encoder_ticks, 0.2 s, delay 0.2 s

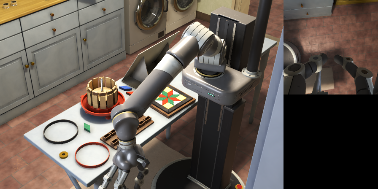R joints -25 51 -27 76 25 64 -25, 747 162 1035, 11 24 -96, 98 -16 8, 14, tips 0 -20 176, 30 123 159, 0 18 178, -30 125 157. Torso joints 875. Base. Camera 1439 844 2147, -60 -55 -58, -68 73 1
1766,2626,1740,2918,2333,2775,1763,14,0,-20,176,30,123,159,0,18,178,-30,125,157,875,0,0,2048

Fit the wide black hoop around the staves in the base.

1765,2625,1740,2920,2334,2774,1763,14,0,-19,176,30,125,156,0,17,178,-30,125,157,875,28,0,2046
